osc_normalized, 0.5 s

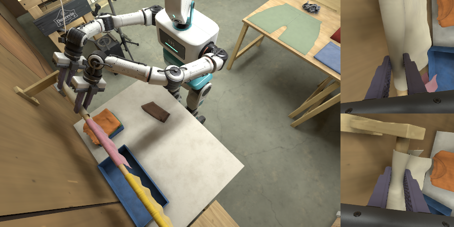R 719 -160 459, 71 -3 -71, -71 2 -71, 24. L 724 10 459, 70 -2 -71, -71 2 -70, 24. Base. Camera 640 562 1152, -26 -33 -91, -74 68 -4

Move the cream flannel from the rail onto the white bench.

[-0.035, -0.001, 0.028, 0.000, 0.000, 0.000, 0.70, -0.032, 0.003, 0.032, 0.003, -0.006, 0.001, 0.70, 0.000, 0.000, 0.000]
